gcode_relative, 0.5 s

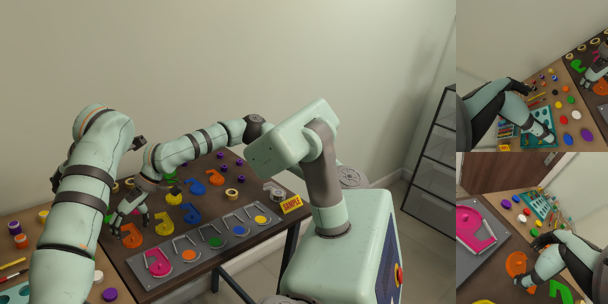R 610 44 43, 0 0 -100, 42 91 0, 61, tips 13 3 104, 18 76 105, 3 76 105. L 576 204 254, 0 0 -100, -100 0 0, 81, tips 13 10 103, 18 -89 104, 3 -90 105. Base. Camera 88 579 689, 38 -78 -49, -88 -47 6

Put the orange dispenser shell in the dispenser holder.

T1 G91 G1 X1.4 Y-1.1 Z-29.5 A0.0 B0.0 C0.0 S43.4
T1 M100 (thumb) 0.0 9.5 0.1
T1 M100 (index) -0.1 -9.3 0.0
T1 M100 (middle) 0.1 -8.9 0.3
